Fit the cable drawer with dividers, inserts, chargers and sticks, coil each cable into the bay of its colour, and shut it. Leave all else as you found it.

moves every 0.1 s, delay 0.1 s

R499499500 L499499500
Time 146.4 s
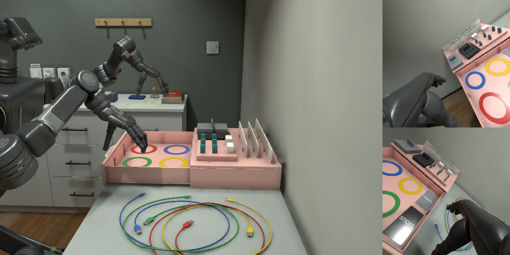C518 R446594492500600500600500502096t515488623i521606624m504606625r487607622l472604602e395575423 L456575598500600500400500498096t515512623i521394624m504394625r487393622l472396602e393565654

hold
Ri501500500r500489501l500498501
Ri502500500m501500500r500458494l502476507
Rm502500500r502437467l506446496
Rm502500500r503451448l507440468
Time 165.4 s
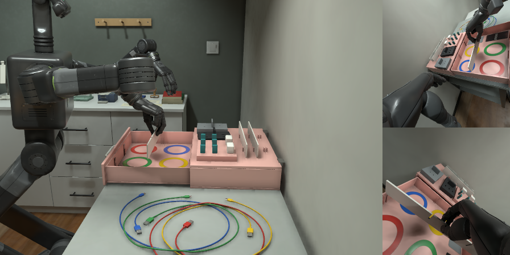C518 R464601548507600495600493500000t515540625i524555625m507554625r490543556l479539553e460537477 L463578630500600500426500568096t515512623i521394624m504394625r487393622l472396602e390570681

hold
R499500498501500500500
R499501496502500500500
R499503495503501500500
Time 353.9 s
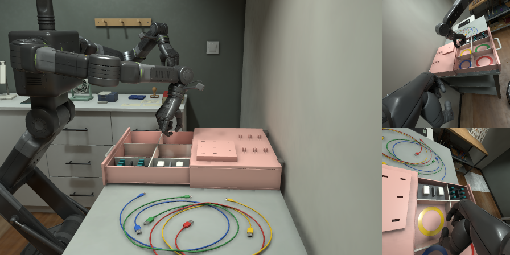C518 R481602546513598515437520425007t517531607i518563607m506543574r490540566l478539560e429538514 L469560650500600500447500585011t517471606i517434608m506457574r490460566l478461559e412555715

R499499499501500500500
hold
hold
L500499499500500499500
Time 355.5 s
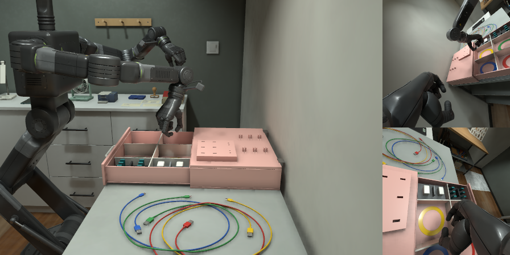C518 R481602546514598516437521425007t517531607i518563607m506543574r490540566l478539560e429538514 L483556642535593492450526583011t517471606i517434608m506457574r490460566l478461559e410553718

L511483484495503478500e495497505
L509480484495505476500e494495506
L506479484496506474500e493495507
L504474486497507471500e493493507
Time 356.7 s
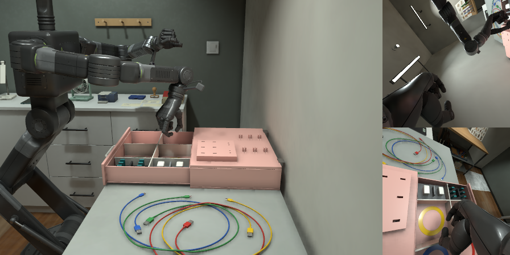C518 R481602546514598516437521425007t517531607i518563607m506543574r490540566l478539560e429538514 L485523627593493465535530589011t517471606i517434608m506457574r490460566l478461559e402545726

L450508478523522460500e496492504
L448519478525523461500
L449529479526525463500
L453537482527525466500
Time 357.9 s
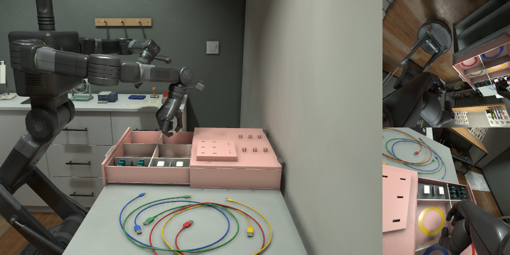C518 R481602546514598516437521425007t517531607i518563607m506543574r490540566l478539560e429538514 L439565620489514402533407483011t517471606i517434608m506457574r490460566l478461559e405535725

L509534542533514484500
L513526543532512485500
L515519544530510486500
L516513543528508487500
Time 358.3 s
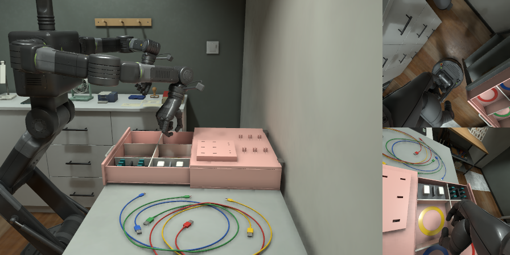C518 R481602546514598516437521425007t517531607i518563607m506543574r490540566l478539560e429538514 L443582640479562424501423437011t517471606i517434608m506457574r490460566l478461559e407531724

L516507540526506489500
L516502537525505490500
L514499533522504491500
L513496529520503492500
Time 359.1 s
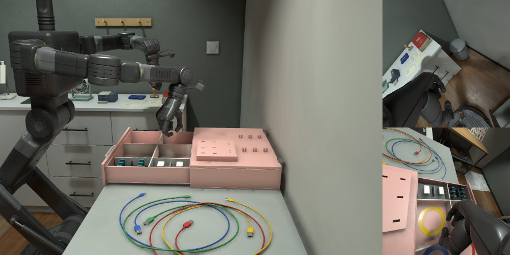C518 R481602546514598516437521425007t517531607i518563607m506543574r490540566l478539560e429538514 L454585667491595470479469407011t517471606i517434608m506457574r490460566l478461559e409527722

L503495508506500497500
L501497504
L500498501502500500500
L499499500501500500500
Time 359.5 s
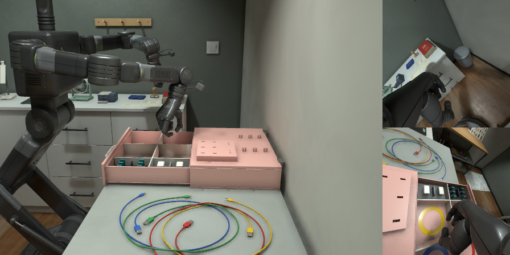C518 R481602546514598516437521425007t517531607i518563607m506543574r490540566l478539560e429538514 L456583672495598479478478405011t517471606i517434608m506457574r490460566l478461559e409526722

hold
hold
L499499499
B500498500
B501493500
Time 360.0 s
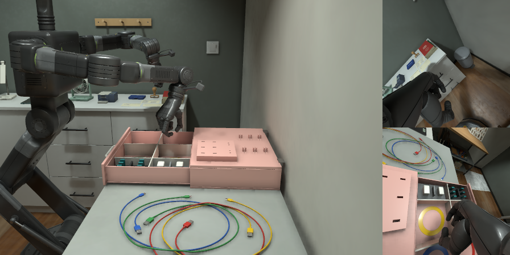C518 R481602546514598516437521425007t517531607i518563607m506543574r490540566l478539560e429538514 L456583672495598480478479405011t517471606i517434608m506457574r490460566l478461559e409526722

B501485500
R499499497 B502477500
B502469500
B503462500
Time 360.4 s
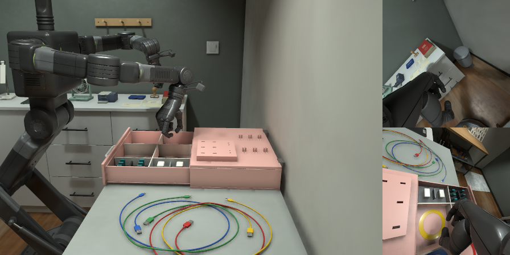C518 R482602539514598516437521425007t517531607i518563607m506543574r490540566l478539560e429538504 L457584665495598479478479405011t517471606i517434608m506457574r490460566l478461559e410526712

B504456501
B504450501
B504445500
B505441500
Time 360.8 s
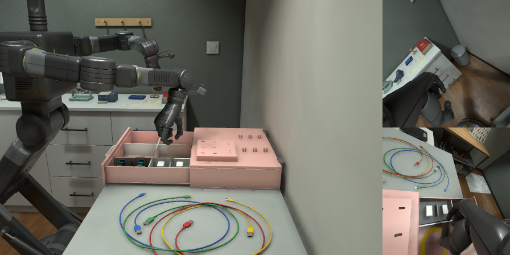C518 R482602519514598516437521425007t517531607i518563607m506543574r490540566l478539560e430538484 L457584645495598480479479405011t517471606i517434608m506457574r490460566l478461559e410526692

B506437500
B505434501
B505430500
B506429501
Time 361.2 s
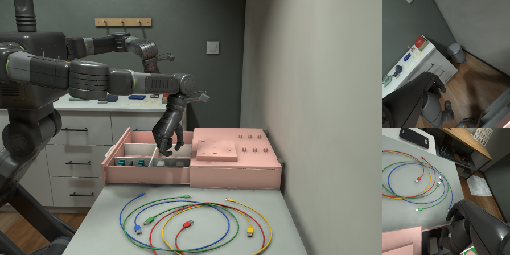C518 R483602496514598516437521425007t517531607i518563607m506543574r490540566l478539560e431538463 L458584622495598480479479405011t517471606i517434608m506457574r490460566l478461559e411526671

B506429500
B506429501
B505429500
B505431501
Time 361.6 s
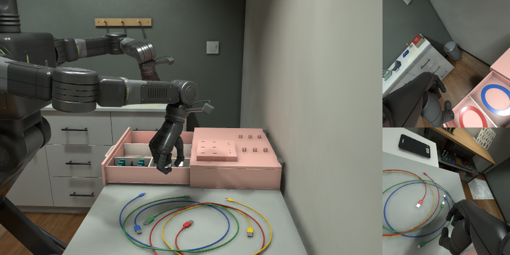C518 R484602465514598516437521425007t517531607i518563607m506543574r490540566l478539560e432538433 L459583591495598480479479405011t517471606i517434608m506457574r490460566l478461559e412526641

B505434500
B505439500
R499499501 B505443500
B505447501
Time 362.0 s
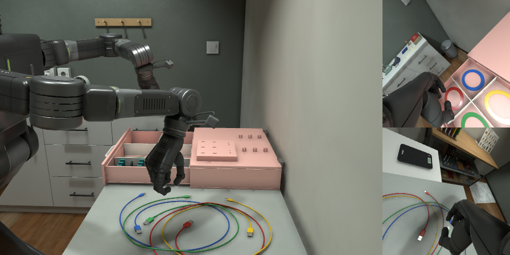C518 R485602434514598516438521425007t517531607i518563607m506543574r490540566l478539560e433538399 L460583560495598480479479404011t517471606i517434608m506457574r490460566l478461559e413526607

B504452501
B503460500
B503466500
B502473500
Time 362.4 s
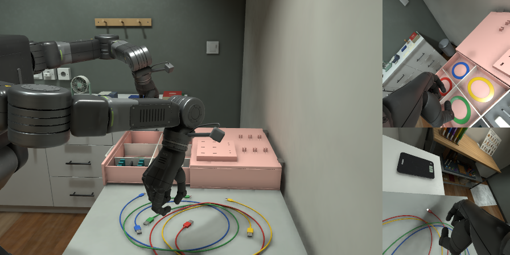C518 R486602414514598516438521425007t517531607i518563607m506543574r490540566l478539560e434538381 L461583540495598480479479404011t517471606i517434608m506457574r490460566l478461559e414526589

B501481500
B501489500
hold
hold
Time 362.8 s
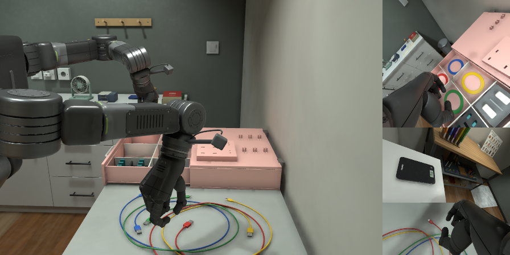C518 R487602407514598516438521425007t517531607i518563607m506543574r490540566l478539560e434538375 L461583533495598480479479404011t517471606i517434608m506457574r490460566l478461559e414526584

hold
hold
hold
R499501498 L499499498
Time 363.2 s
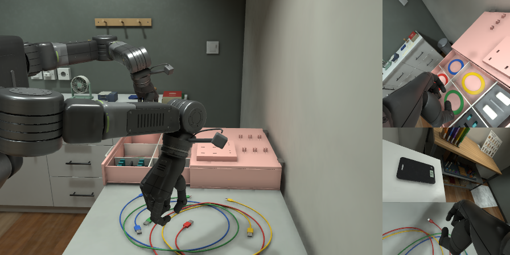C518 R487602408514598516438521425007t517531607i518563607m506543574r490540566l478539560e434538376 L461584534495598480479479405011t517471606i517434608m506457574r490460566l478461559e414526584

R498507498498500502500e503499507 L499503498499500500500
R497516499495500504500e505500514 L498507498
R497529499492500507500e507509524 L498511498498500500500
R496537498490500508500 L498513498497501500500
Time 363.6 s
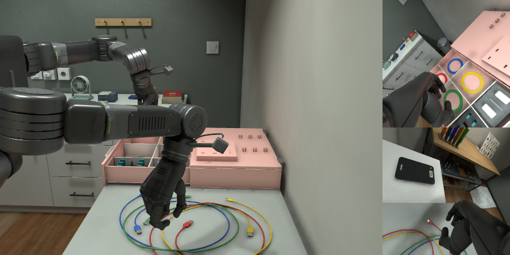C518 R486605407511599513437517424007t517531607i518563607m506543574r490540566l478539560e435538378 L461585534495598479479478405011t517471606i517434608m506457574r490460566l478461559e414526584

R496535498491500508500 L498513498
R496525498493500505500 L498510497498500500500
R497513498496500503500 L498505497
L498501498499500500500
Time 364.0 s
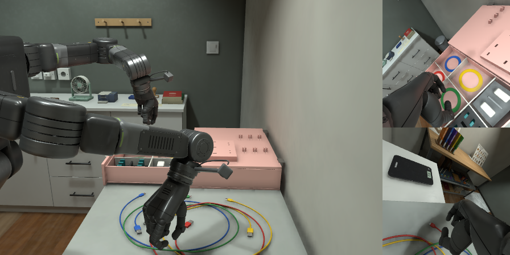C518 R485619407501600502436502423007t517531607i518563607m506543574r490540566l478539560e438545389 L461590533494597476478475406011t517471606i517434608m506457574r490460566l478461559e413529584

hold
hold
hold
hold
hold
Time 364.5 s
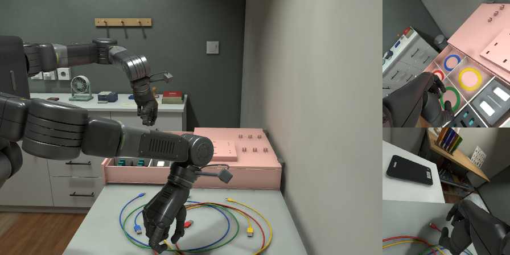C518 R485620406500600500436500423007t517531607i518563607m506543574r490540566l478539560e438546390 L460591533494597475478474406011t517471606i517434608m506457574r490460566l478461559e413529584

R499500498
hold
hold
hold
R500504498
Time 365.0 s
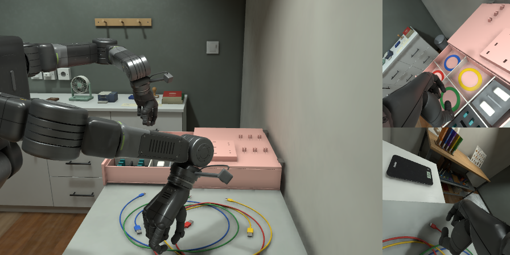C518 R485620406500600500436500423007t517531607i518563607m506543574r490540566l478539560e438546390 L460591533494597475478474406011t517471606i517434608m506457574r490460566l478461559e413529584

R502510496499501500500
R504518495499502500500
R505522495499502500500
R503523496
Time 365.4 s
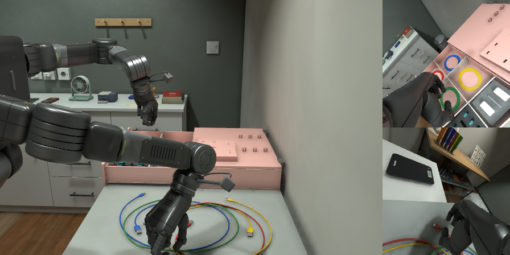C518 R486625405499600499435499424007t517531607i518563607m506543574r490540566l478539560e438548393 L460591533494597475478474406011t517471606i517434608m506457574r490460566l478461559e413529584

R501521498
R500516499
R500510499
R499504499
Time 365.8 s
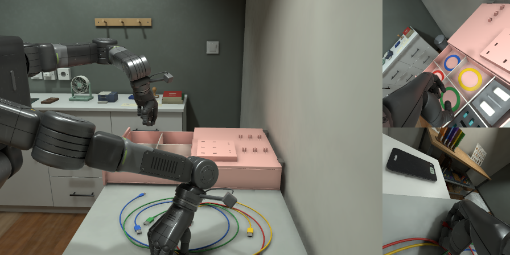C518 R487633404499600499434499425007t517531607i518563607m506543574r490540566l478539560e437554399 L460591533494597475478474406011t517471606i517434608m506457574r490460566l478461559e413529584

hold
hold
hold
Rt500505500i500496500
hold
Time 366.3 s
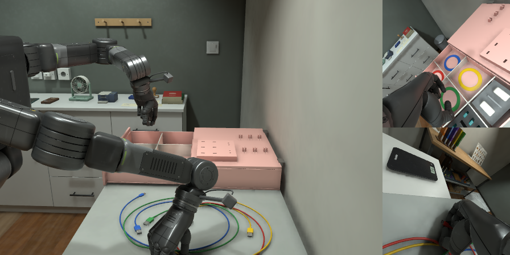C518 R487633404500600499435499424007t517531606i518562607m506543574r490540566l478539560e437555399 L460591533494597475478474406011t517471606i517434608m506457574r490460566l478461559e413529584

Ri500496500
Ri500496501
R499501499t500497500i500500501
Rt501501498i501497498m500500499r500500499l501500499
R499501500500500500500t501505496i501494496m500500497r500500497l501500497
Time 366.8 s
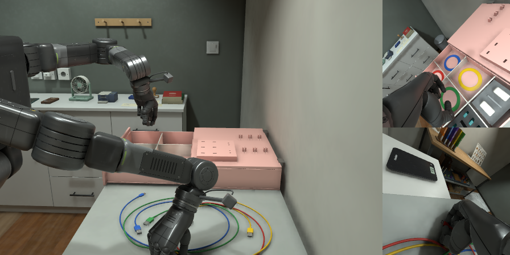C518 R487633404499600499434499425001t517534606i518558608m507543574r490540566l478539560e437555399 L460591533494597475478474406011t517471606i517434608m506457574r490460566l478461559e413529584

Rt501509496i501492496
Rt501507497m500500497r500500497l501500497
Rt501509497i502492497m500500497r500500497l501500497
R499500499t501509496i502491496m500500497r500500497
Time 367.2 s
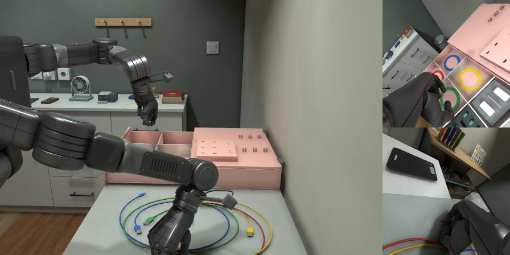C518 R487634404499600498434498425001t518535605i519557607m507544570r490540563l479539556e437555400 L460591533494597475478474406011t517471606i517434608m506457574r490460566l478461559e413529584

Rm500500497r500500497l500500498
Rm500500497r500500497l500500498
R499500499
R499496499m500500497r499501498l500501498
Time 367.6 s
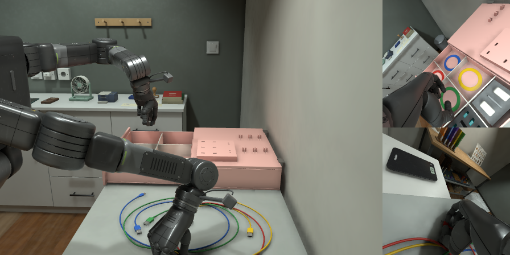C518 R487634404499600499434498425000t518535606i520557607m507544567r491540559l479539554e437555400 L460591533494597475478474406011t517471606i517434608m506457574r490460566l478461559e413529584

R499492499
R497484500501502499500
R493479502502503498500m500501498r500501499l500501499
R487478504503506498500
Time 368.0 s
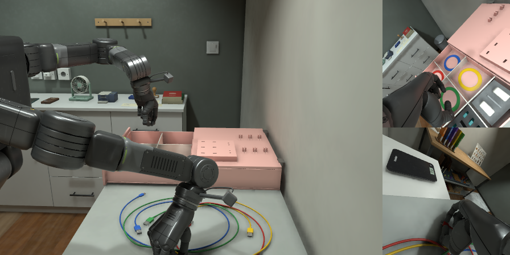C518 R486630404500600499433499425000t518535606i520557607m507544564r490540557l479540552e437551394 L461591533494597475478474406011t517471606i517434608m506457574r490460566l478461559e413529584

R482481506503509497500
R477487508503512498500r500502499l500501499
R474491510502513498500
R471496512501514499500e495496482
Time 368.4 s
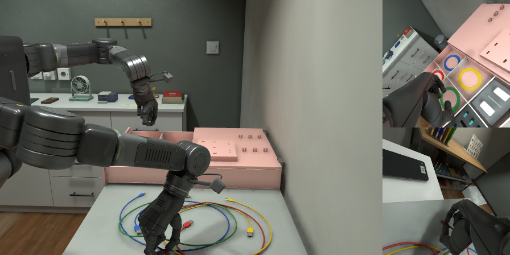C518 R479623407504600503425505435001t518535606i520557607m507545562r490542556l478542551e436548384 L460591533494597475478474406011t517471606i517434608m506457574r490460566l478461559e413529584

R470498512501514500500e496495485
R470499511501515501500e496497487
R470500512501515501500
R470500512500515500500
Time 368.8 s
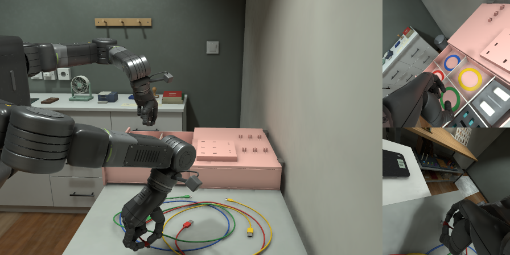C518 R470623412505600502415506448001t518535606i520557607m507545562r490543556l478542550e434547379 L460591533494597475478474406011t517471606i517434608m506457574r490460566l478461559e413529584

R470500512500515500500
R471499511500515500500
R472500511501515501500
R472504511500514502500
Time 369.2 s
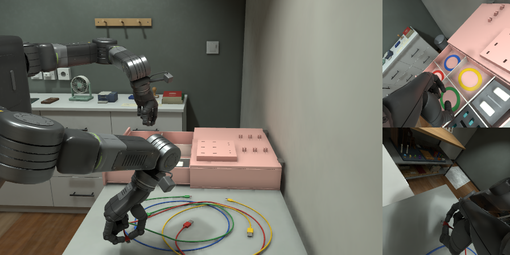C518 R457623417506600501405506469001t518535606i520557607m507545562r490543556l478542550e431549373 L460591533494597475478474406011t517471606i517434608m506457574r490460566l478461559e413529584

R474508510500513503500
R479513508500510503500
R485516506500508503500
R491517503500504503500
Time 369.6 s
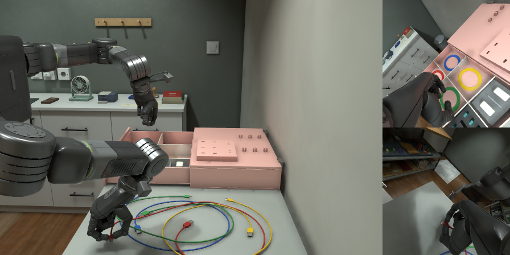C518 R448626421503600500401503484001t518535606i520557607m507545562r490543556l478542550e430552371 L460591533494597475478474406011t517471606i517434608m506457574r490460566l478461559e413529584

R496515501500502502500
R498512500
R499508500
hold
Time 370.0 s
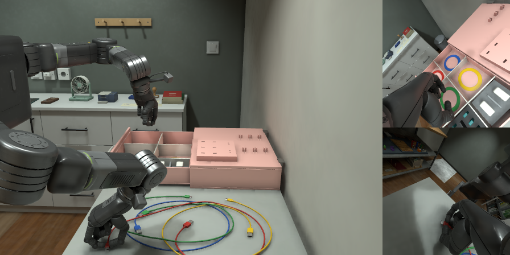C518 R446633422500600500401500488001t518535606i520557607m507545562r490543556l478542550e429556373 L460591533494597475478474406011t517471606i517434608m506457574r490460566l478461559e413529584

hold
hold
Rt500505498i500495498
Rt500499500i500499500
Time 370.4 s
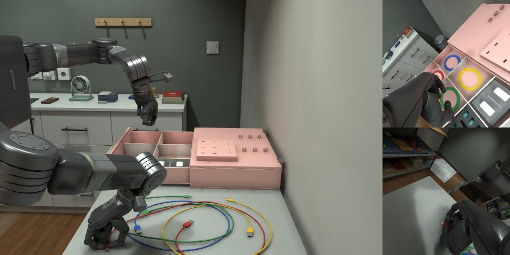C518 R446633422500600500401500488001t518535606i519557607m507545562r490543556l478542550e429556373 L460591533494597475478474406011t517471606i517434608m506457574r490460566l478461559e413529584

Ri500501500
R499500499t500498500i500502500
Rt500498500i500503500
Rt500497500i500503500
Rt500497500i500505500
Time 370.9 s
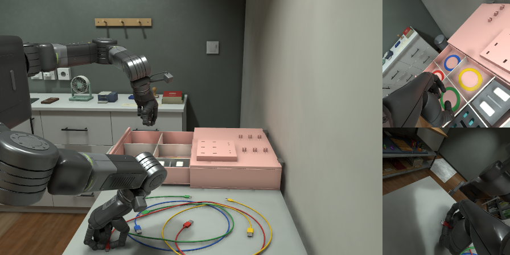C518 R446633422500600500401500488004t518533606i519559607m507545562r490543556l478542550e429556373 L460591533494597475478474406011t517471606i517434608m506457574r490460566l478461559e413529584

hold
Ri500504501
hold
hold
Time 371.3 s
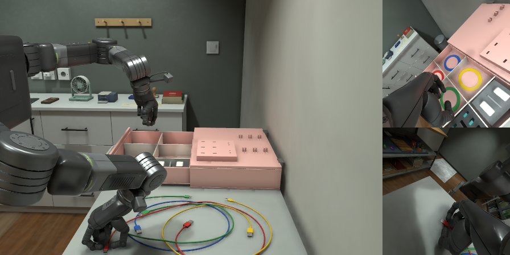C518 R446634422500600500401500488009t518530606i520563607m507545562r490543556l478542550e429556373 L460591533494597475478474406011t517471606i517434608m506457574r490460566l478461559e413529584

hold
Ri500500501
hold
R499496499500500498500
R499490499501500496500
R499479499501500493500i499500500m500500502r500499501l500499501
R499467500502500490500m500499506r500497503l501497503
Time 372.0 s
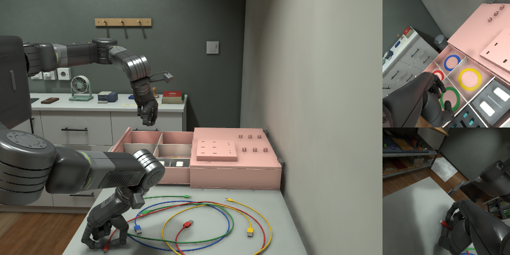C518 R446631422503600500401503488009t518530606i520564608m507545562r490543556l478542550e429555372 L460591533494597475478474406011t517471606i517434608m506457574r490460566l478461559e413529584

R499457500501500489500i499500500r500498506l500499504
R498451499501500491500i499500500m500500506r500499504l500499503
R498448499501500494500m500500506r500500503l501499505
R499447499r500500502l501499504
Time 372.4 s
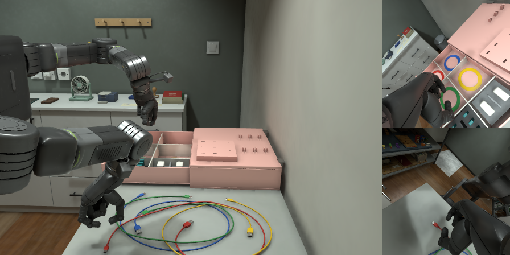C518 R446614422517599502402517488009t518530606i518564608m507544570r490540561l478540555e427546365 L460591533494597475478474406011t517471606i517434608m506457574r490460566l478461559e413529584

R499449500r500500502l501500504e501473495
R499451500m500500501r500500502l500500502
R499459499r500500502
R499471499r500500502
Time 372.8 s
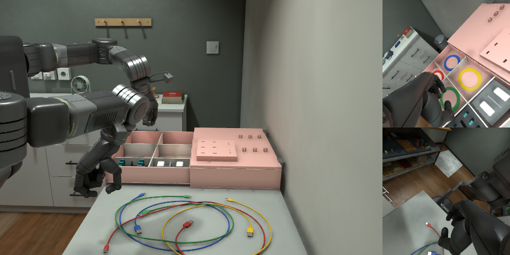C518 R447595422518598502402518488008t518530606i518564608m507543573r490540564l479539559e427536362 L460591533494597475478474406011t517471606i517434608m506457574r490460566l478461559e413529584

R499483499
R498492500
hold
R499499500
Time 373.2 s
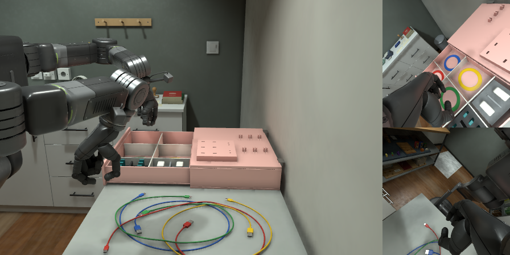C518 R446589422518598502402518488008t518530606i518564608m507543574r490540566l479539559e427532361 L460591533494597475478474406011t517471606i517434608m506457574r490460566l478461559e413529584

hold
R499500500500501500500t499502501i500497500
R500504503500504501500t500501500i500498499
R502510508500509502500t500505499i501495498m500500499r500500499l500501499
R506519516500516503500t500501500i500499500m500500501r500500501l500501500
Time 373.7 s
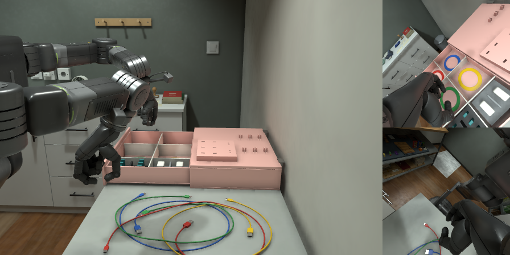C518 R447590423517599501402517491006t518531606i518562607m507543574r490540566l479539559e427533362 L460591533494597475478474406011t517471606i517434608m506457574r490460566l478461559e413529584

R509527524500523504500t500503499i500497499m500500499r500500499l500500499
R510532529501528505500t500500501i500501501m499500501r500500501l500500501
R511534531502530505500t500501500i500498500
R511535531502531505500t500499501i500501501m500500501
